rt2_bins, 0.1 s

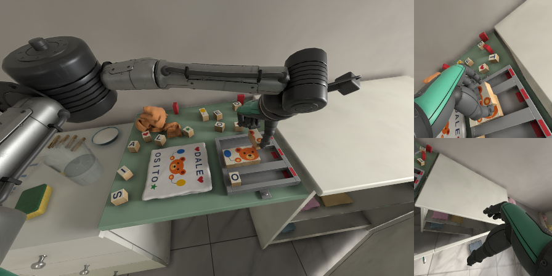R 353 -408 312, 0 0 -100, 100 0 0, 96, tips 15 -12 123, 21 106 124, 4 106 125, -13 107 122, -28 104 102. L 533 -16 83, 0 0 -100, -90 -44 0, 33, tips 15 -14 124, 15 -79 125, 6 -45 63, -10 -41 57, -22 -41 51. Base. Head 15 28. Camera 213 23 375, 68 22 -70, 24 -97 -7

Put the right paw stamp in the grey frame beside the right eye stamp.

0 128 128 128 128 128 128 0 128 128 128 128 128 128 128 128 128 128 128 128 128 128 128 126 124 125 128 128 124 207 128 128 128 128 128 128 128 128 128 128 128 128 128 128 128 128 128 128 128 128
